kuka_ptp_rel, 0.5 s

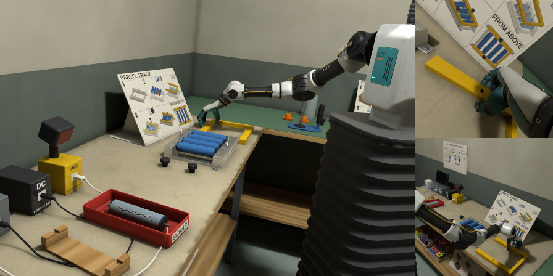R joints 9 53 62 48 -45 8, 411 -681 17, 0 0 -100, 88 -47 0, 49, tips 15 16 124, 21 79 125, 4 80 125, -12 80 122, -27 82 109. Torso joints 421. Base. Camera 829 902 479, -24 -92 -30, -97 22 10

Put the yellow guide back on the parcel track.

PTP_REL {A1 0.05, A2 -0.02, A3 -0.05, A4 -0.01, A5 -0.01, A6 -0.04}
GRIP(38.6)
SET_thumb({thumb_x -0.1, thumb_y 6.5, thumb_z 0.0})
SET_index({index_x 0.0, index_y -7.0, index_z 0.0})
SET_middle({middle_x 0.1, middle_y -7.7, middle_z 0.0})
SET_ring({ring_x 0.0, ring_y -7.0, ring_z 0.1})
SET_little({little_x 0.1, little_y -5.8, little_z 0.0})
